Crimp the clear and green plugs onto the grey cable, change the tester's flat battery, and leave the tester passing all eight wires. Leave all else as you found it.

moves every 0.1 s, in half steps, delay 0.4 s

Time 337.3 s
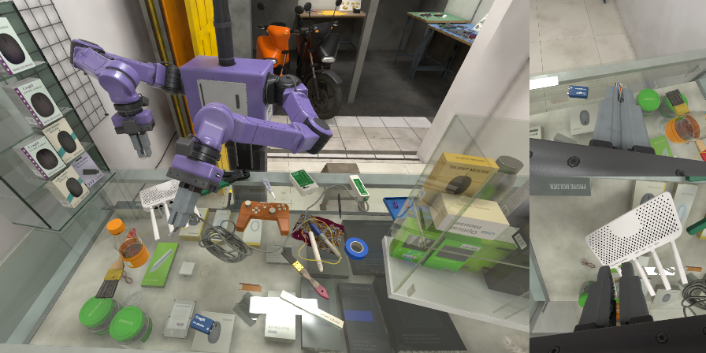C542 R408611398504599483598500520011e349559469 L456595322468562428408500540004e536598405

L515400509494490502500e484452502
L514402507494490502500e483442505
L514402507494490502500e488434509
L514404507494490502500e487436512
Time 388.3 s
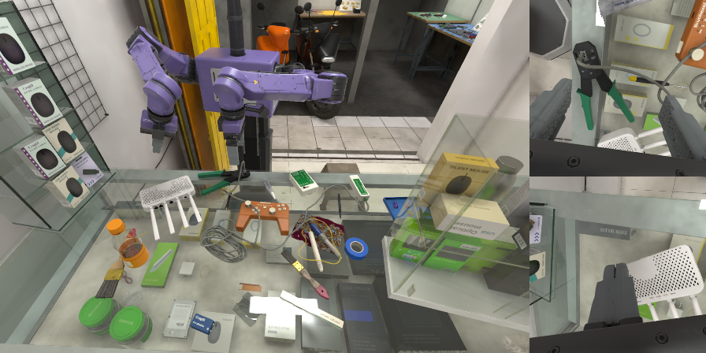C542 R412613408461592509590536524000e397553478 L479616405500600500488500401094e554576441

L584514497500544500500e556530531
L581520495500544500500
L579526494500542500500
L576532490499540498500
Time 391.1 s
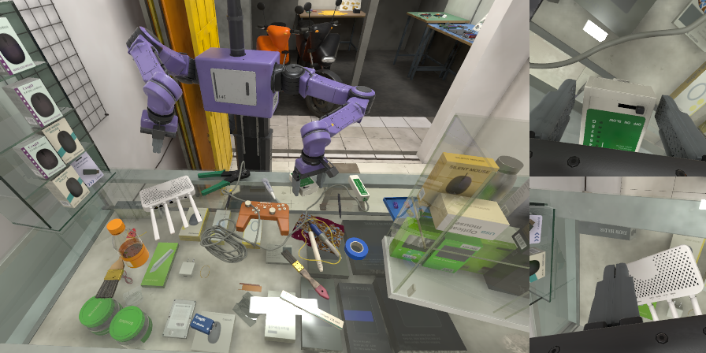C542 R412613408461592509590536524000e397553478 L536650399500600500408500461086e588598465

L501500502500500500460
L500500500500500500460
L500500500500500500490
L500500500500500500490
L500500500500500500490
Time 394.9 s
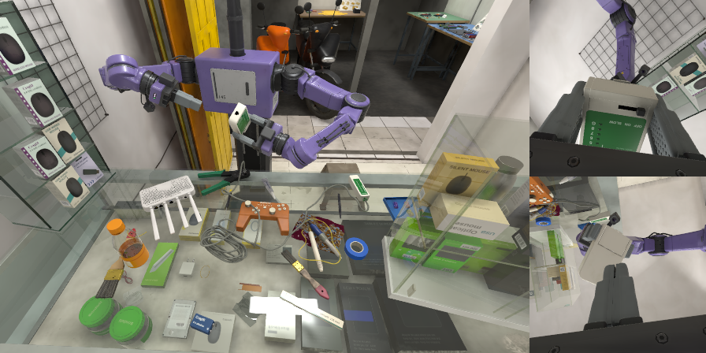C542 R450582422589546499501499600000e357583488 L478596420412476540453558433063e583603459

L460480506563498502500
L464482503563498502500
L466484505560500501500
L462482506549500499500
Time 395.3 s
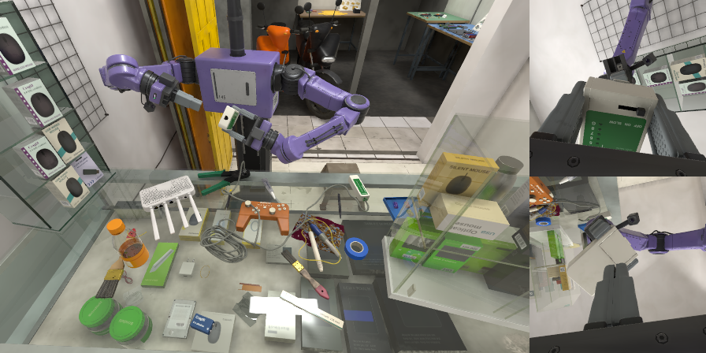C542 R450582422589546499501499600000e357583488 L469591422411460524454578458063e584605460

L460482506535500499500
L470486506
L485492504506500500500
hold
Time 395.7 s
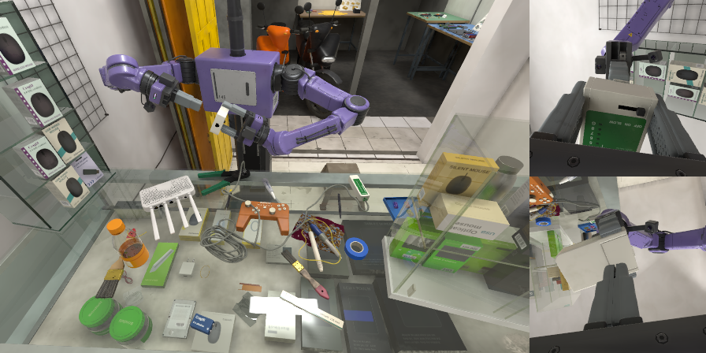C542 R451582422589546499501499600000e357583488 L462588422412454507453588491063e584606461

hold
hold
L500500500
hold
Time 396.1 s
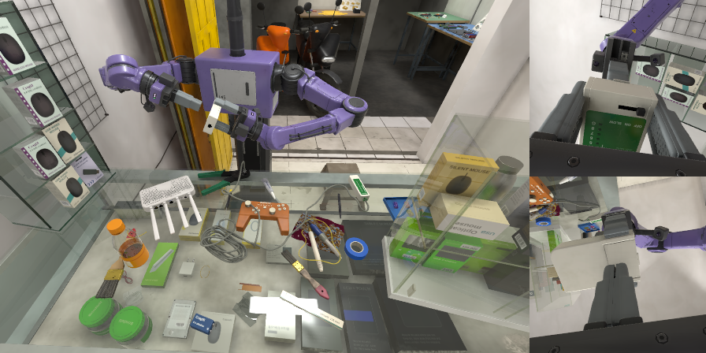C542 R450582422589546499501499600000e357583488 L458586423411454501454589501063e582607459

hold
R499498502
hold
hold
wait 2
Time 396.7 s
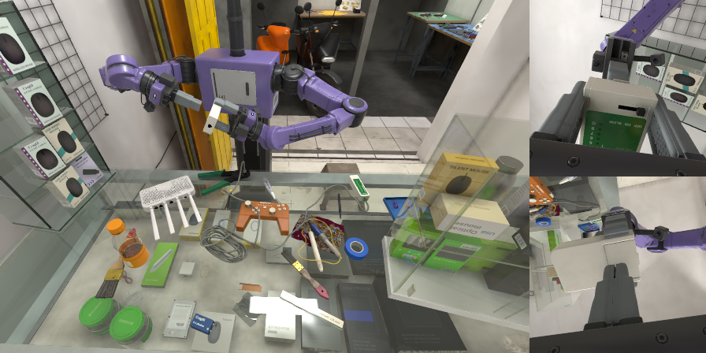C542 R450582422589546499501499600000e357583488 L458586423411454501454589501063e582607459

B500500501
B503500507
B507500519
R502500499 B512500533
R505502495 L505502495 B517501546
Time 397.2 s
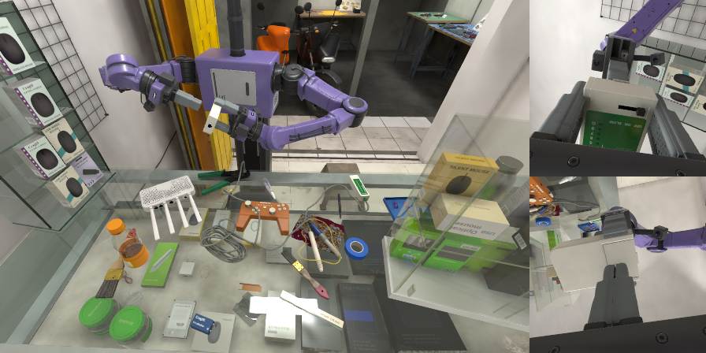C542 R450582422589546499501499600000e357583488 L458586423411454501454589501063e582607459

B522501558
B525501566
R504500499 L504500499 B527502572
B528502577
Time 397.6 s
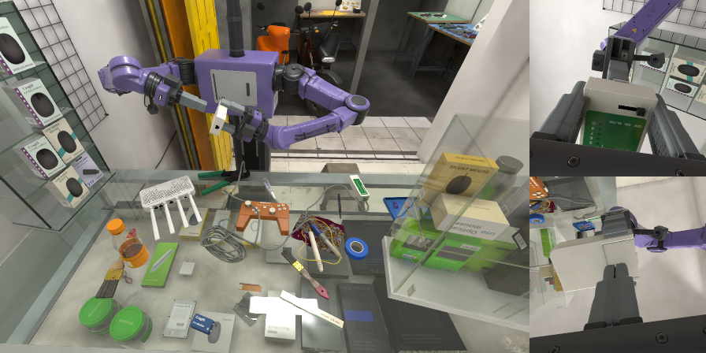C542 R457582418589546505495500600000e359583480 L464586420412454496454589498063e585607462

B528502578
B528502575
B527502572
B525502565
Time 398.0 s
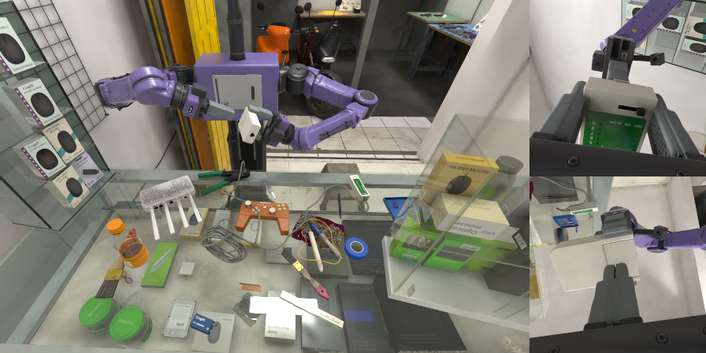C542 R480582406586546523475499597000e370583450 L487586409414454478455589489063e596607474

B521501556
B517501545
B512501533
R495498503 L495496503 B507501519
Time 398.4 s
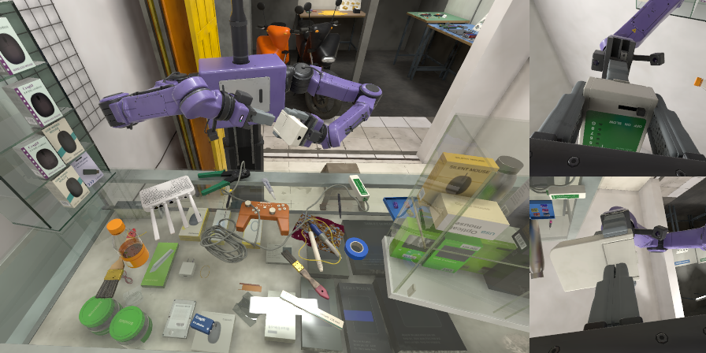C542 R508582399579546541454499589000e391583417 L514586404421454460458589480063e606607492

B502500508
L492498500 B500500511
R494498502 L494498502 B500500524
R501500502 B500500540
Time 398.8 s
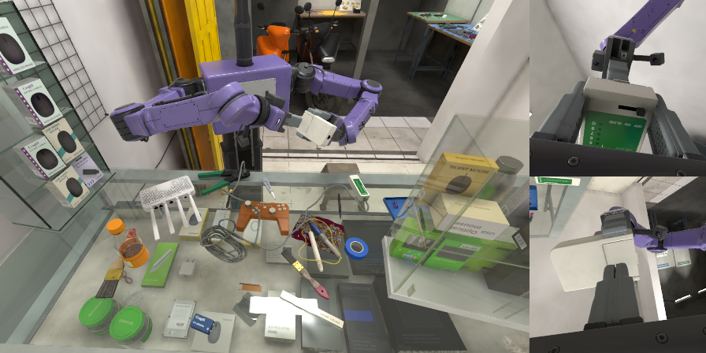C542 R524582398573547550444499583000e408583400 L529586403427453451461589475063e610607503

L509500502 B499500553
B499500564
R503498505 B499500571
R501498504 L499498504 B500500575
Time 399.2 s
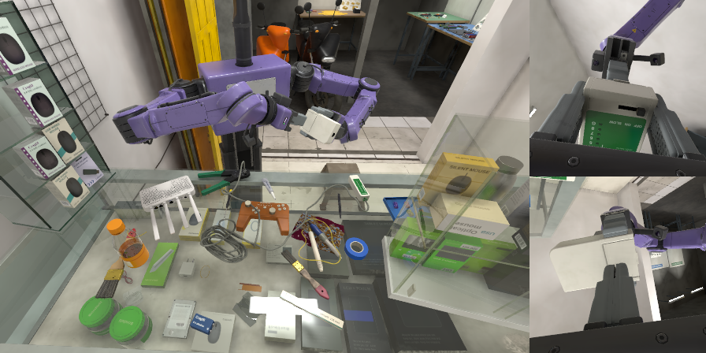C542 R527582400571546553440500580000e412583396 L532586405429454447463589473063e610607508

B500500576
B499500574
B499500569
B499500561
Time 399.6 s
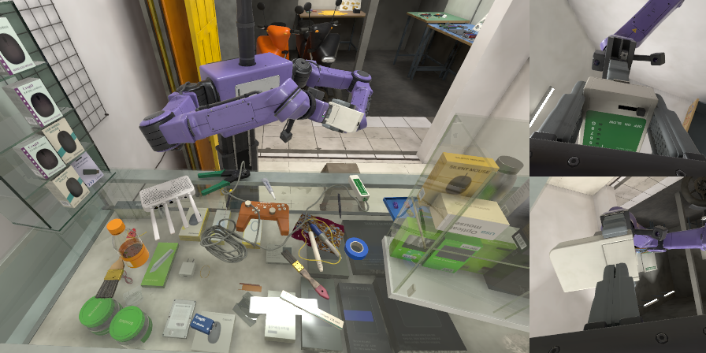C542 R550582415557546567424499565000e439583385 L554586421442454433469589465063e606607539

B500500551
R495500497 L497498497 B500500538
B500500524
R497500495 L497500495
